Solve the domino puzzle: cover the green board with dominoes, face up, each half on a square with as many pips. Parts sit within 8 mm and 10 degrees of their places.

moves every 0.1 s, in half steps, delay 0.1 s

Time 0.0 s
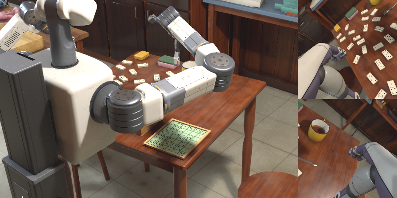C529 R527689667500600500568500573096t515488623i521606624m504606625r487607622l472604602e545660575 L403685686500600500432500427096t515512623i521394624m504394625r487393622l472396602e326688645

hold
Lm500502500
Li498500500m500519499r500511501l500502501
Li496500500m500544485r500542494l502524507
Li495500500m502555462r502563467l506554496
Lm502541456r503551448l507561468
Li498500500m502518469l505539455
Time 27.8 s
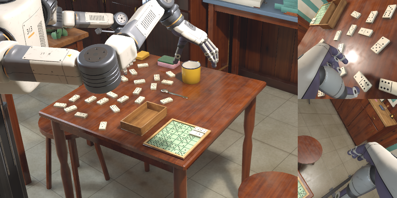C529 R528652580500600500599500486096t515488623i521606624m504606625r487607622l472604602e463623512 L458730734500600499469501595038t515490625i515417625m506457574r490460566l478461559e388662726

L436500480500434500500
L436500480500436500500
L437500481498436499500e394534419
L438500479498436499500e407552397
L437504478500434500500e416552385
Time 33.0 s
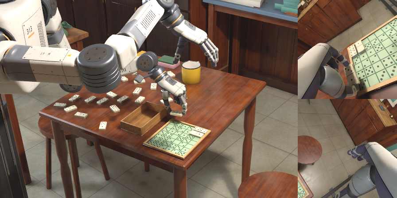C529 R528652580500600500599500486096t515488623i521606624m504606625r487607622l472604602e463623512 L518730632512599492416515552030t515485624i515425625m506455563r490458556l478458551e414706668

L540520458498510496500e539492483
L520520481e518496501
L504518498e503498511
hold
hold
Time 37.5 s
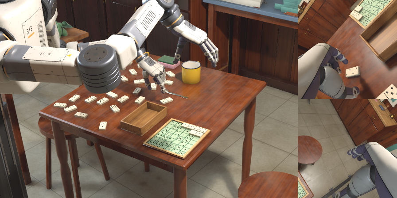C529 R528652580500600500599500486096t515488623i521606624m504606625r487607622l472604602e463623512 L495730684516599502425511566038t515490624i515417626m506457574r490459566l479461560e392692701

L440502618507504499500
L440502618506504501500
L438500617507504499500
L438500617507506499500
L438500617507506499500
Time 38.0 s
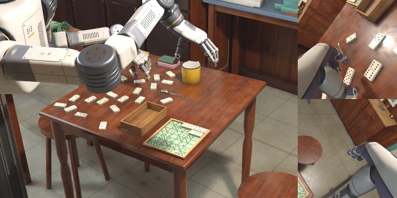C529 R528652580500600500599500486096t515488623i521606624m504606625r487607622l472604602e463623512 L480730714517598506428508569038t515490624i515417626m506457574r490459566l479461560e379683709

L440500618507506499500
L440502618505504498500
L440502618505504498500
L438502617507504499500
L439504615507504499500
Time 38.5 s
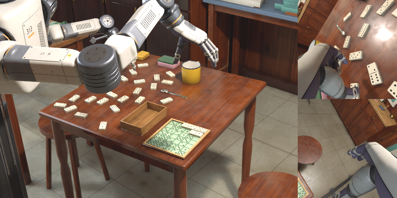C529 R528652580500600500599500486096t515488623i521606624m504606625r487607622l472604602e463623512 L464730744519598510432506573038t515490624i515417626m506457574r490459566l479461560e375677713

L446512603507506499500
L457518584507506499500
L470524557507504499500
L481524533507504499500
L491518516
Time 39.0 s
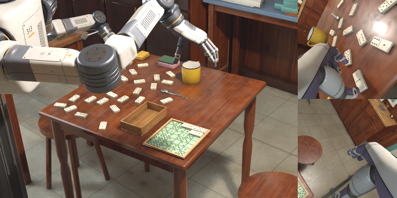C529 R528652580500600500599500486096t515488623i521606624m504606625r487607622l472604602e463623512 L453734765521597514435503576038t515490624i515417626m506457574r490459566l479461560e379673718

hold
hold
hold
L505516503
L509530505500498500500
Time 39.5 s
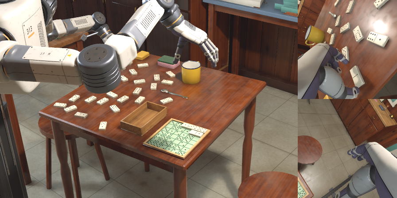C529 R528652580500600500599500486096t515488623i521606624m504606625r487607622l472604602e463623512 L452736766521597515436502576038t515490624i515417626m506457574r490459566l479461560e380673718

L509532505
L503524502t500495500i500505500
L502514501
hold
Lt500496500i500505500
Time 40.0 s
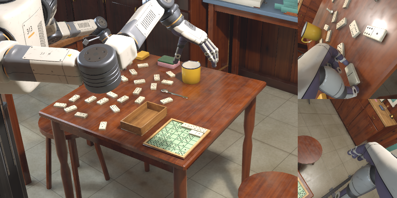C529 R528652580500600500599500486096t515488623i521606624m504606625r487607622l472604602e463623512 L454741767521597516435502576033t515487624i515421626m506457574r490459566l479461560e385674718

hold
L500502500t501496500
Lt501497500i501504500
Lt501493499i501508499m500500498r500500498l500500498
L500494500t501488499i501512498m500500497r500500497l501500497
L500480500m500500497
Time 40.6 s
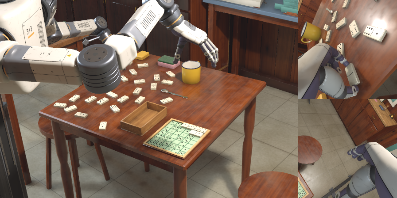C529 R528652580500600500599500486096t515488623i521606624m504606625r487607622l472604602e463623512 L454742767521597516435502576030t514486624i515425626m506457573r490459565l479461559e385674718

L505462491502504501500t501486498i501512498m500500497r500500497l501499497
L513450473502514501500t501487498m500500497r500500497
L524452442502524501500m500500497l500500498
L539464412502526501500m500500497r500500497l500500498
L549480390501526503500e484506491
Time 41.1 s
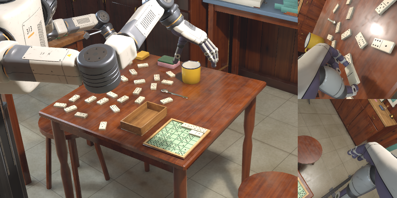C529 R528652580500600500599500486096t515488623i521606624m504606625r487607622l472604602e463623512 L458731756522596515445500584029t515485624i515425625m506457568r490459560l479460554e380673718

L554492381501526503500m500500497r500499497l500499498e493508492
L554498381502526501500
L554500381502526501500m500500497r500499498l500499498
L554500381502526501500
L553498378502526501500
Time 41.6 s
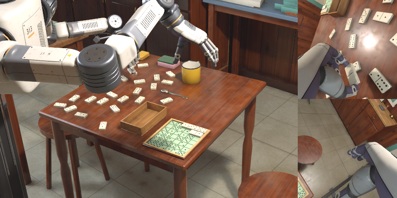C529 R528652580500600500599500486096t515488623i521606624m504606625r487607622l472604602e463623512 L472730727523597512465497594029t515485624i515425625m506457564r490458557l478459552e381676716

L552498380503526499500m500499499r499499499l500499499
L554500381501526498500
L554500381500526500500
L553498383502526501500
L553496383503526499500
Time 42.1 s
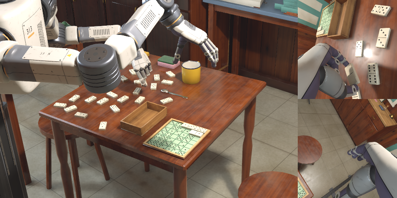C529 R528652580500600500599500486096t515488623i521606624m504606625r487607622l472604602e463623512 L484730699525597509485495599029t515485624i515425625m506456563r490458556l478458551e390678716

L552492380501526498500
L552488380501526498500
L553482383502526501500
L554484381502526501500
L553490383503526499500
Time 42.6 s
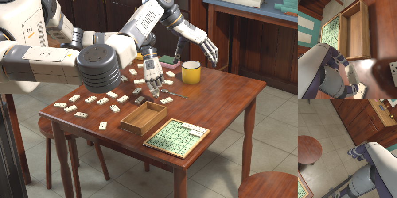C529 R528652580500600500599500486096t515488623i521606624m504606625r487607622l472604602e463623512 L497727670526596505508492599029t515485624i515425625m506456563r490458556l478458551e410682711

L552500380501526498500
L553506383501526498500
L551512382503526499500e583520414
L551514382503526499500
L551514382501526498500
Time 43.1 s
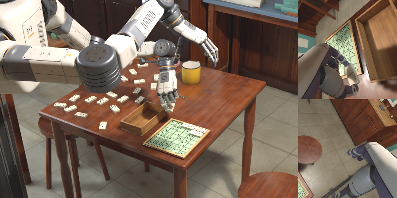C529 R528652580500600500599500486096t515488623i521606624m504606625r487607622l472604602e463623512 L511729640527596502530490595029t515485624i515425625m506456563r490458556l478458551e433688694

L553508383501526498500
L552504384502524497500
L551504386504524498500
L544508398503524499500
L535510419501522498500
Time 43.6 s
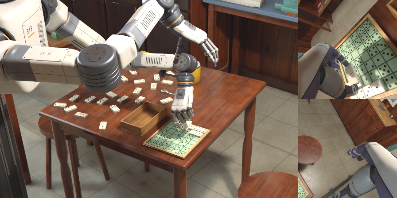C529 R528652580500600500599500486096t515488623i521606624m504606625r487607622l472604602e463623512 L524731611528596498550488586029t515485624i515425625m506456563r490458556l478458551e453685670

L522516448501514498500
L511520476499506497500
L503516495
hold
L499502502500500500500
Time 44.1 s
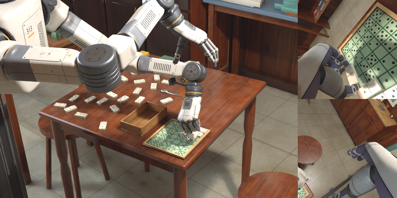C529 R528652580500600500599500486096t515488623i521606624m504606625r487607622l472604602e463623512 L528734601529596495557487581029t515485624i515425625m506456563r490458556l478458551e460681658

hold
hold
L497504501
L497508501503498499500
L497512501
L500516500
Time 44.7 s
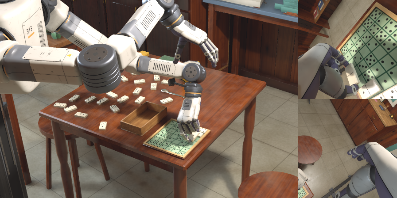C529 R528652580500600500599500486096t515488623i521606624m504606625r487607622l472604602e463623512 L528736602529596497557486581029t515485624i515425625m506456563r490458556l478458551e459682658

L500516500
L500512500
L503506499
L504502498t500491499i501509499m500499500
L505500496t500497500i500503500m500499500
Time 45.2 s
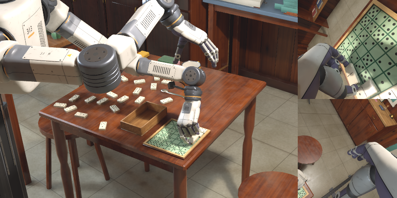C529 R528652580500600500599500486096t515488623i521606624m504606625r487607622l472604602e463623512 L528739602529596497556486581029t515485624i515425625m506456563r490458556l478458551e459682657

L504500498t500501500i500499500m500501500
Lt500503500i500497500m500501500
Lt500505500i500495500
hold
Lt500501500i500496500
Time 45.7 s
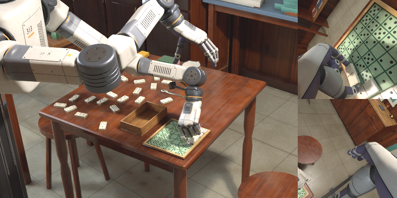C529 R528652580500600500599500486096t515488623i521606624m504606625r487607622l472604602e463623512 L528738601529596497556485581034t514488624i515423626m506456563r490458556l478458551e460681657

Li500496500
L502500501
L504500505
L506500510
L508500514
L508500514
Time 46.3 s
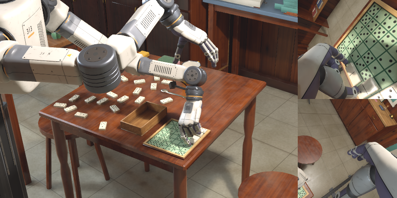C529 R528652580500600500599500486096t515488623i521606624m504606625r487607622l472604602e463623512 L529738602529596497557486581037t514489624i515417626m506456563r490458556l478458551e460681657

hold
L500500500t500501500i500498500m500501505r500500503l500502503
L497498494m500500506r500501504l501503505
L497492494m500499507r500502507l500501503
L498480496i500501500m500500506r500500504l501501505
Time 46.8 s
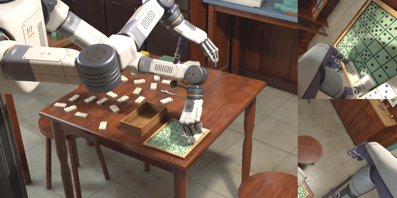C529 R528652580500600500599500486096t515488623i521606624m504606625r487607622l472604602e463623512 L530738603529596497556486581038t515490624i515416626m506457567r490458559l478460553e461681657

L496472507499496502500m500500505r500499503
L490468522500488504500r500500502l501501504
L480474548501482507500t500489500i500510500m500500502r500501503
L471478576500480509500i500512500
L462486600498480508500t500489500i500511500
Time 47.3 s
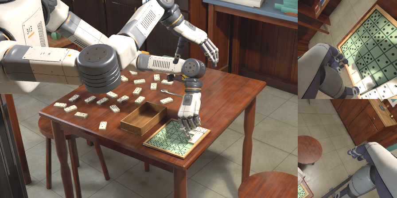C529 R528652580500600500599500486096t515488623i521606624m504606625r487607622l472604602e463623512 L527732607527596499551487585036t514488625i515419626m506456574r490459565l479461559e458682663

L454494614498480508500t501498499i501504499
L449498623498480508500t501493499i501508499m500500497r500500498l500500498
L449498627500478509500t500501500i500503500m500499500r500501500l501500500
L450496625500478509500t500497500i500506500m500500499r500500499l500500499
L451492624498480508500t500501500i500497500m500500502r500500501l500500501
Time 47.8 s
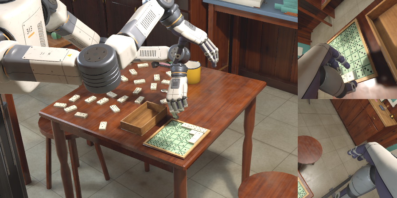C529 R528652580500600500599500486096t515488623i521606624m504606625r487607622l472604602e463623512 L516730636521598502536491593017t515476624i516432625m506456573r490460565l479461558e444686686

L451492624498480508500i500497500r500500501
L450496625498480508500
L450502625498480508500e430482563
L450508625498480508500
L450510625498480508500
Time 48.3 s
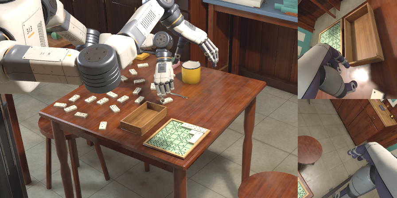C529 R528652580500600500599500486096t515488623i521606624m504606625r487607622l472604602e463623512 L503729667514599503519495598019t515477624i515429625m506456574r490460566l478461559e426682705

L451508624496480507500
L450504625496480507500
L449502627496480507500
L450500625499480506500
L450504625497480505500
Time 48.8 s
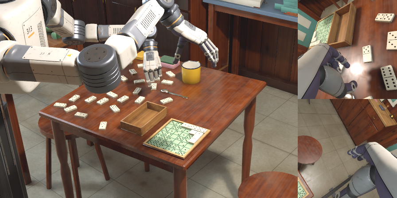C529 R528652580500600500599500486096t515488623i521606624m504606625r487607622l472604602e463623512 L488730701507600501500499600019t515477624i515429625m506456574r490460566l478461559e408674719

L454508614496480507500
L462516596496480507500
L473522568496480507500
L483526543497482505500
L493522521498488503500
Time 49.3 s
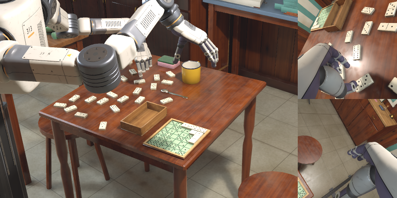C529 R528652580500600500599500486096t515488623i521606624m504606625r487607622l472604602e463623512 L479733724503600498484503599019t515477624i515429625m506456574r490460566l478461559e404670721

L498510508499494502500
hold
hold
L500516500502498501500
L500530500
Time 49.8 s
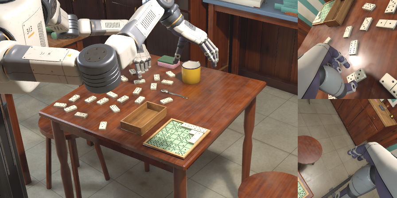C529 R528652580500600500599500486096t515488623i521606624m504606625r487607622l472604602e463623512 L477736727501600497478504598019t515477624i515429625m506456574r490460566l478461559e404671721

L500534500
L500524500t500496500i500504500
L500514500
L500506500i500505500
L500502500t500497501i500505500
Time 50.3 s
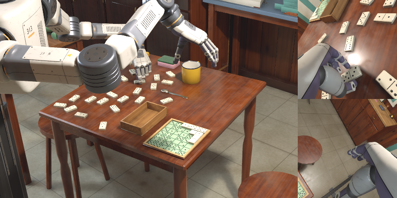C529 R528652580500600500599500486096t515488623i521606624m504606625r487607622l472604602e463623512 L478742727501600497478503597015t515475624i516432625m506456574r490460566l478461559e406673719

Li500505500
Lt500496500
Lt500497499
Lt500493498i500506498m500500498r500500499l501500499
L500494500t500489497i501510497m500500497r500500497l501500497
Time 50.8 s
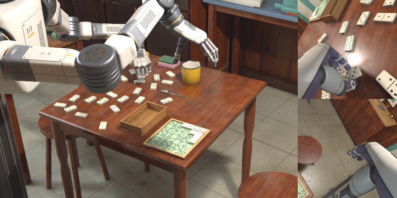C529 R528652580500600500599500486096t515488623i521606624m504606625r487607622l472604602e463623512 L478741727501600498478503597012t515473625i515436626m506456574r490460566l478461559e406673719

L500480500t501488497i502511496m500500497
L503462490497496501500t501488497i502511497m500500497r500500497l501500497
L510452471496488500500t501488497m500500497r500500497l501499497
L521452443494482499500m500500497
L532464410495480497500m500500497r500500497l500500498
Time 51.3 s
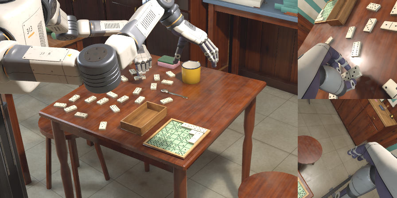C529 R528652580500600500599500486096t515488623i521606624m504606625r487607622l472604602e463623512 L480733722501600495471505596011t515472624i516437625m506456569r490460561l479460555e402672720

L542478386495480497500m500500497r500499497l500500498
L544490378494480499500
L546496379492480498500m500500497r500499498l500499498
L544500378493480496500
L545496376493480496500
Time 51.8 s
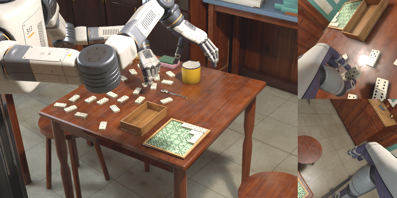C529 R528652580500600500599500486096t515488623i521606624m504606625r487607622l472604602e463623512 L489730695504600491456509590011t515472624i516437625m507456565r490459558l479460552e400679715

L544490378493480496500m500499498r500499499l500499499
L544486378494480494500
L543488380494480494500
L544492378494480494500r499499499l500499500
L544496378493480496500
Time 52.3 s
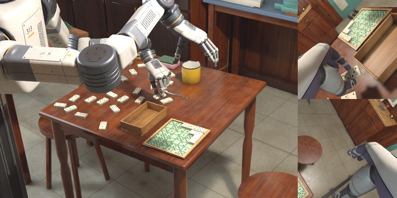C529 R528652580500600500599500486096t515488623i521606624m504606625r487607622l472604602e463623512 L502728661510599487441516579011t515472624i516437625m507455563r490458556l478459551e406690703

L543502380493480496500
L542510377494480494500
L542514377496480495500e530546407
L544512378496480495500e530544398
L543508380497480494500e528536394
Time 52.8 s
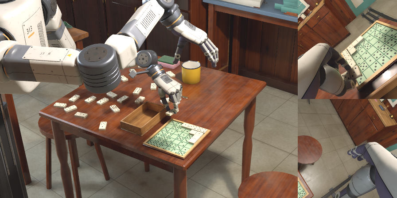C529 R528652580500600500599500486096t515488623i521606624m504606625r487607622l472604602e463623512 L512729633514598485430521568011t515472624i516437625m507455563r490458556l478458551e413699688

L540506385497482494500e524528396
L535508398497482494500
L529512417497482494500e515512433
L519516446498486496500e512502470
L509520475e509498500
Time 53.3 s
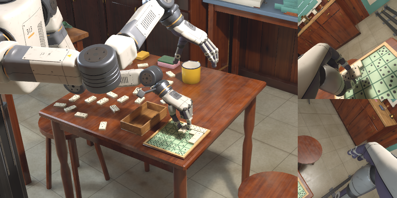C529 R528652580500600500599500486096t515488623i521606624m504606625r487607622l472604602e463623512 L522732608521597485421526556011t515472624i516437625m507455563r490458556l478458551e419705664

L503518495e503496511
hold
L499502502
hold
hold
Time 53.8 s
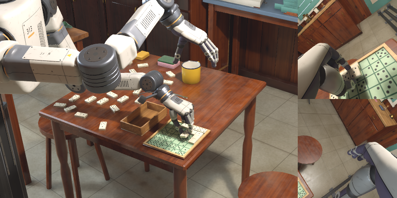C529 R528652580500600500599500486096t515488623i521606624m504606625r487607622l472604602e463623512 L522735606522596485420527554011t515472624i516437625m507455563r490458556l478458551e421705664

L499510502498498499500
L499518502498496499500
L498520499
L500514500
L502508504
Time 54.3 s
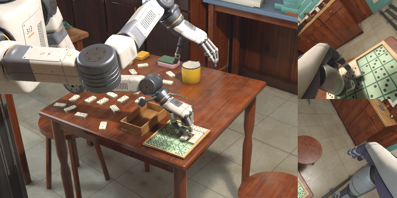C529 R528652580500600500599500486096t515488623i521606624m504606625r487607622l472604602e463623512 L522738606523596485420527553011t515472624i516437625m507455563r490458556l478458551e420705664

L505502507t502491498i501508497
L505500507t500497499i500503499
L504500505t500501500i500499500
Lt499503500i500497500
Lt499504500i500496500
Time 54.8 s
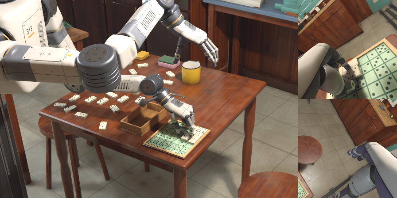C529 R528652580500600500599500486096t515488623i521606624m504606625r487607622l472604602e463623512 L523738608523596485420527553013t515473624i515436625m507455563r490458556l478458551e420705665

Lt500503500
hold
Lt500502500
L500498500t500502500
L502496497t500503500
L505494496t500501500i500499500m500500501r500500501
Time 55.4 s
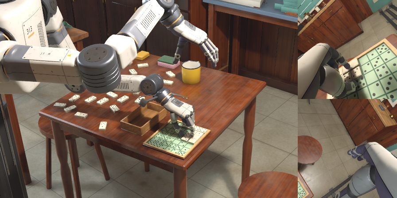C529 R528652580500600500599500486096t515488623i521606624m504606625r487607622l472604602e463623512 L523738608523596485420527553018t515477624i515432625m507455563r490458556l478458551e420705665

L507496495t500499500m500501505r500502503l500500503
L507498495m500500506r500502506l501502505
Lm500500506r500501504l501503506
L500500500t500501500i500498500m500501506l500501503
L495498504r500500502l500500502
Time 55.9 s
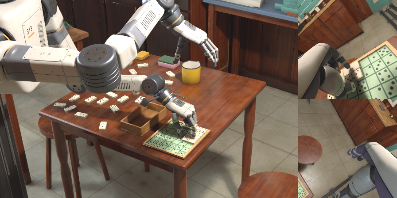C529 R528652580500600500599500486096t515488623i521606624m504606625r487607622l472604602e463623512 L524737607523596485420527553018t515476624i515431625m507456571r490459561l478460557e422704664

L493492505m500501503l500500502
L496480502m500500502r500500502l501501503
L493474508r500500502
L484472521501504503500r500500502
L465478542503506506500t500512500i500488500r500500502
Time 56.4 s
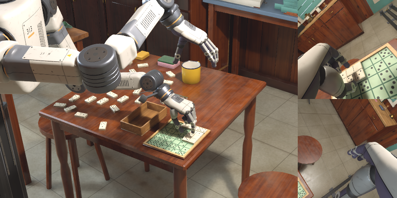C529 R528652580500600500599500486096t515488623i521606624m504606625r487607622l472604602e463623512 L523733608523596485420527553019t515477624i515429625m507457574r490460564l479461560e421704665

L449480565503506506500
L436480581504506505500
L424476593504506505500t500504500
L420478597503506506500
L418488600505506507500e425464596
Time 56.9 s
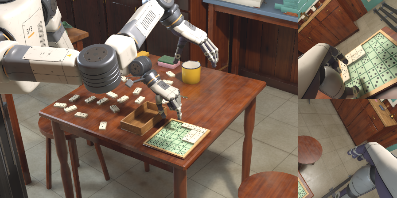C529 R528652580500600500599500486096t515488623i521606624m504606625r487607622l472604602e463623512 L508728626518598487421522558037t515489624i515417625m507457574r490460566l479461560e411702682

L417500602505508507500e421454591
L417504602505508507500
L417506602504506505500
L418510600504506505500
L419514599504506505500e419422567
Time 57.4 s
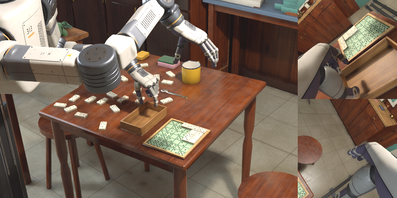C529 R528652580500600500599500486096t515488623i521606624m504606625r487607622l472604602e463623512 L484728654512599490424516563038t515490624i515417625m507457574r490460566l479461560e387685708

L418512600505506507500e421420554
L417510602505506507500e421420542
L417506602506506506500e423422530
L417506602506506506500e422432516
L417506602506506506500e423456491
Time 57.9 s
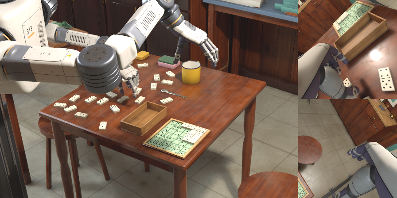C529 R528652580500600500599500486096t515488623i521606624m504606625r487607622l472604602e463623512 L465730677508599493427510567038t515490624i515417625m507457574r490460566l479461560e371670717

L423510595506506506500e427496463
L434516580506506506500e442526449
L452522556506506506500e468538452
L471526534506506506500e490530469
L487522518504506505500e501514489
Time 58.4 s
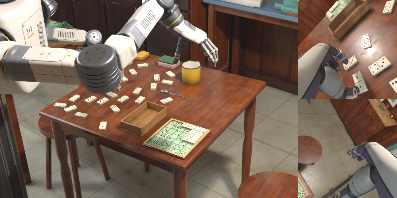C529 R528652580500600500599500486096t515488623i521606624m504606625r487607622l472604602e463623512 L449733697503600497430504571038t515490624i515417625m507457574r490460566l479461560e355668709

Le504504500
hold
hold
hold
hold
L501516498
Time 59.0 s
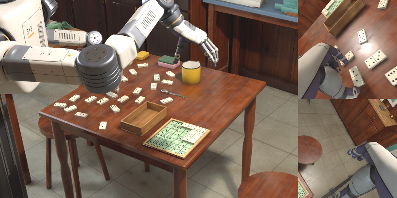C529 R528652580500600500599500486096t515488623i521606624m504606625r487607622l472604602e463623512 L448735698502600499431502573038t515490624i515417625m507457574r490460566l479461560e355670708

L499532497
L499534497
L498526499t500494500i500505500
L500514500
Lt500494500i500505500
